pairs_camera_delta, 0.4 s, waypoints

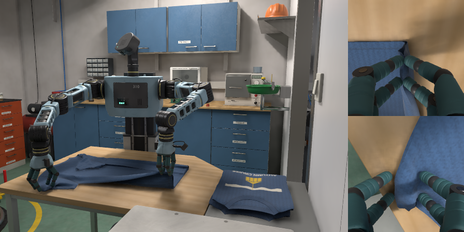R -544 289 1211, 1 99 16, 62 -13 77, 37, tips 19 -27 131, 19 27 131, -19 27 131, -19 -26 131. L -32 231 1203, 0 99 16, -31 15 -94, 0, tips 19 5 130, 19 -10 130, -19 -13 130, -19 3 130. Base. Camera 493, 0 -99 -16

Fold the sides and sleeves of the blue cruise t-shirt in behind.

R: position x=+1 y=+3 z=+3 rotation rx=+0.0 ry=+0.1 rz=+0.5 grip=-13 thumb thumb_x=+0 thumb_y=+7 thumb_z=+0 index index_x=+0 index_y=-7 index_z=+0 middle middle_x=+0 middle_y=-5 middle_z=+1 ring ring_x=+0 ring_y=+8 ring_z=+0 | L: position x=+0 y=+0 z=+0 thumb thumb_x=+0 thumb_y=-11 thumb_z=-6 index index_x=+0 index_y=+17 index_z=-9 middle middle_x=+0 middle_y=+17 middle_z=-8 ring ring_x=+0 ring_y=-17 ring_z=-10 | base forward=+0 left=+0 turn_left=+0.0
